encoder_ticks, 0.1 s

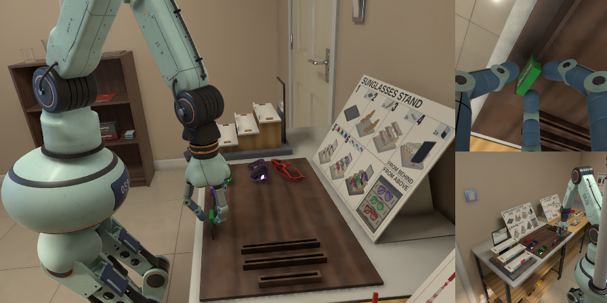R joints 35 30 117 10 27 -43, 338 -251 55, 0 0 -100, 100 0 0, 28, tips 0 -22 147, 19 11 146, -19 11 147. Torso joints 276. Base. Camera 386 -872 473, 0 92 -40, 100 -3 -9
2443,2392,3379,2161,2351,1555,28,0,-22,147,19,11,146,-19,11,147,276,0,0,2048

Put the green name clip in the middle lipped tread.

2443,2392,3379,2161,2351,1555,19,0,-17,147,15,9,146,-15,8,147,276,0,0,2048
